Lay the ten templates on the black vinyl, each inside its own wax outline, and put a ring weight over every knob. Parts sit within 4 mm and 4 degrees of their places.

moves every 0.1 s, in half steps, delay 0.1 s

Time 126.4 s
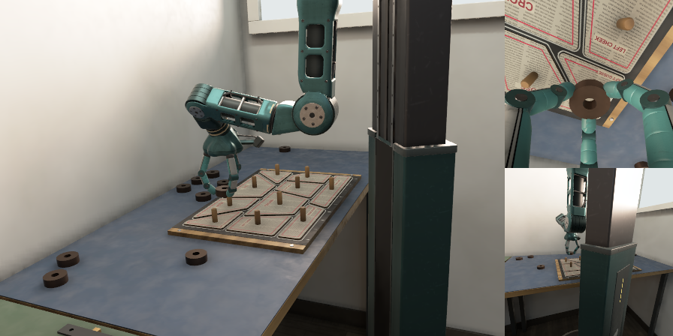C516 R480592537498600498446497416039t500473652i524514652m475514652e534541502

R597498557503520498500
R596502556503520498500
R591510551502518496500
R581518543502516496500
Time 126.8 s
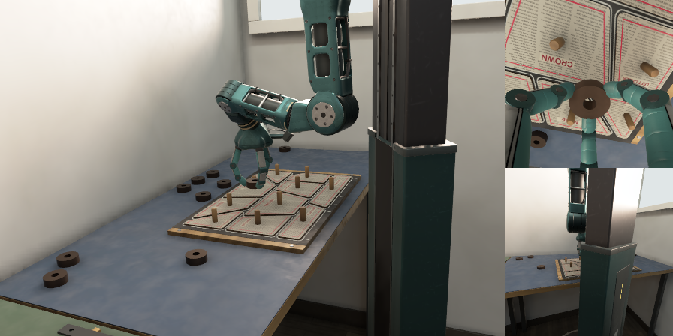C516 R499592548499600499435499424039t500473652i524514652m475514652e541541496

R559524529501512497500
R534522517502508499500
R514514508
hold
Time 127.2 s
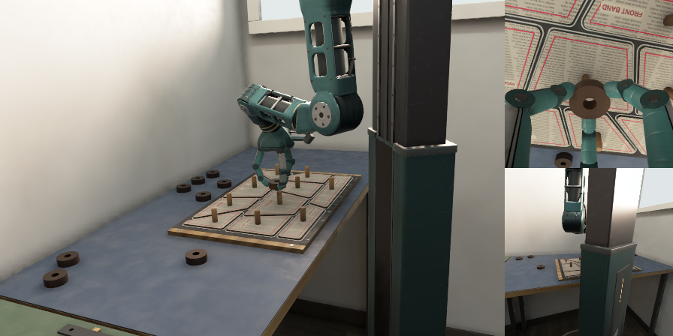C516 R512596555500600499429499430039t500473652i524514652m475514652e542540492

hold
hold
R501504502
R502510503
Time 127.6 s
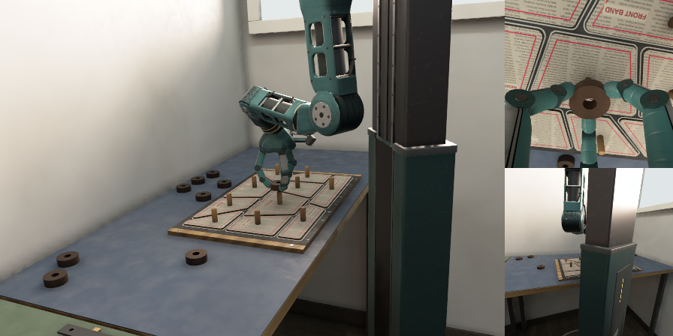C516 R513597555500600500428500430039t500473652i524514652m475514652e542540492

R501514502
R500518500
R500528500
R500536500
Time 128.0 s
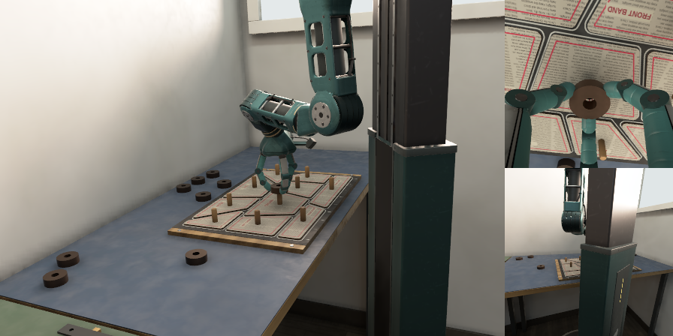C516 R513600556500600500428500430039t500473652i524514652m475514652e542540492

R500536500
R500528500
R500518500
R498510501
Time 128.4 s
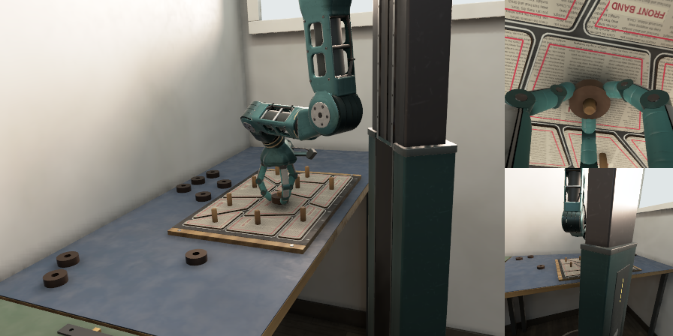C516 R513607556500600500428500430039t500473652i524514652m475514652e541540492

hold
R500500500
Rt500527487i467481478
hold
Rt500521491i474485485m526485486
R500500500t500507498i490495497m509494497
R500502500t500499500i501500500m499500500
Rt500499500
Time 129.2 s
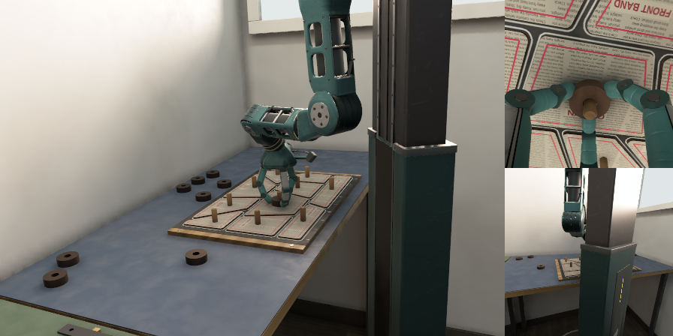C516 R513609556500600500428500430040t500473652i524514652m475514652e541540493

Rt500499500i501501500m499501500
Rt500498500i501501500m499501500
R500500500t500495500i505503500m496503500
R500488500t500489500i510506500m490506500
R499472498t500491500i510506500
R490448492502496499500t500495500i505503500m496503500
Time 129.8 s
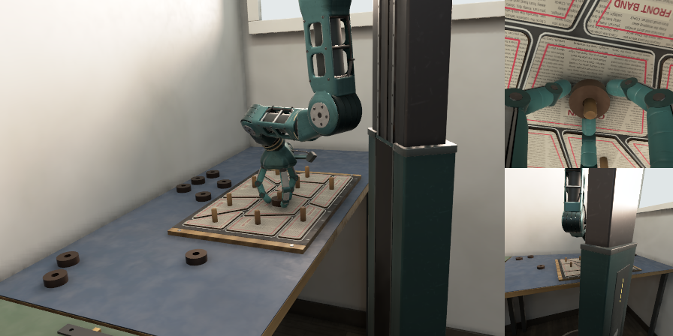C516 R513608556500600500428500430053t500465653i530517653m469518653e541540493

R478432483503490501500
R465430470503484501500i499499500
R452440454500480500500
R439460437497474499500
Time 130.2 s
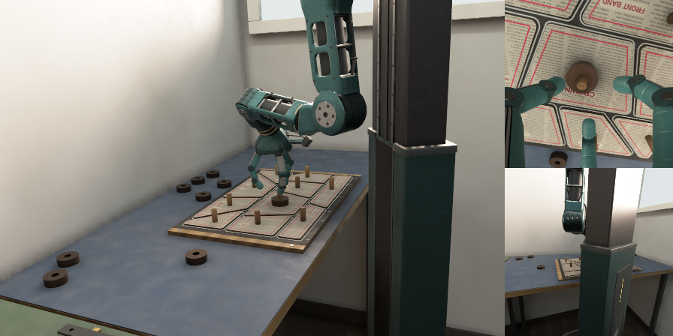C516 R509596553500600502433501426064t500460653i535520653m465520653e544540492

R429478424497468499500
R426496416497466499500
R427504414497466502500
R428508411497466502500
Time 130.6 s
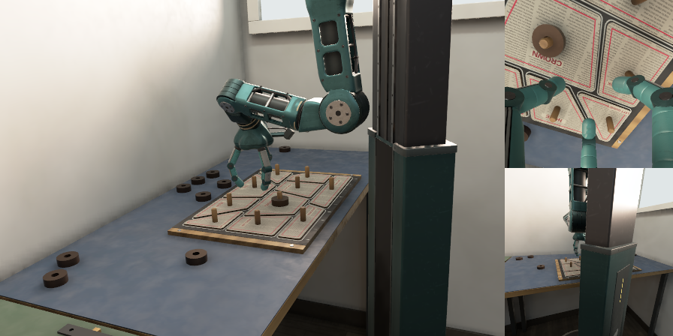C516 R496590538501600502449502414064t500460653i535520653m465520653e547540496

R431510409497466502500
R433510408496466500500
R434510407497466499500
R436512405498468501500
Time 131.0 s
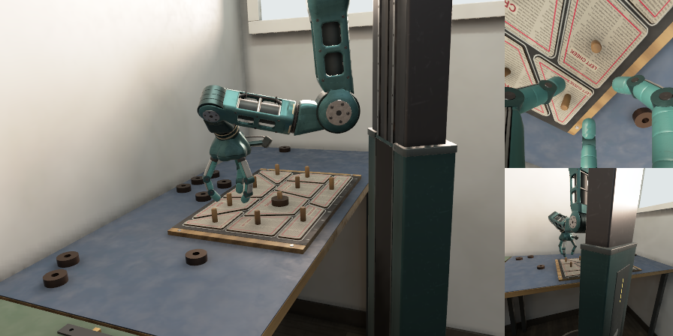C516 R482592520500600500471501404064t500460653i535520653m465520653e542541502

R440514403498470501500
R444520403498470501500
R450528404498470501500
R460544417498474501500
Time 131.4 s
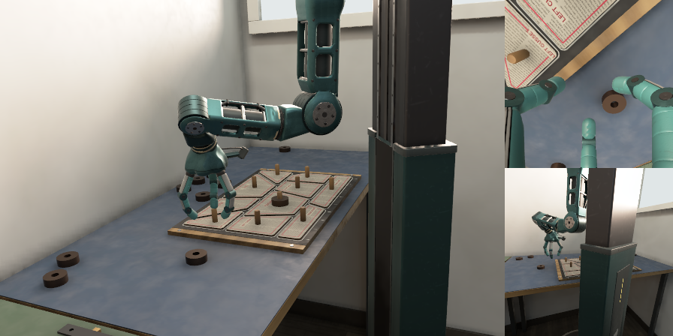C516 R470595500500600501493501400064t500460653i535520653m465520653e531541501

R471556431497478499500
R483552454497486499500
R490536473498492501500
R495518489498496501500
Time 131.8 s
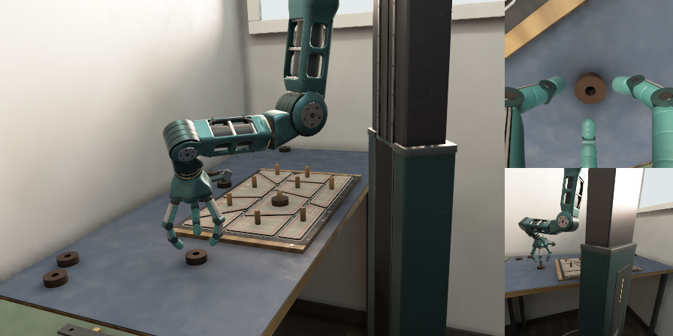C516 R463603487501600500508500400064t500460653i535520653m465520653e523540497

hold
hold
R501500502500500500500
hold
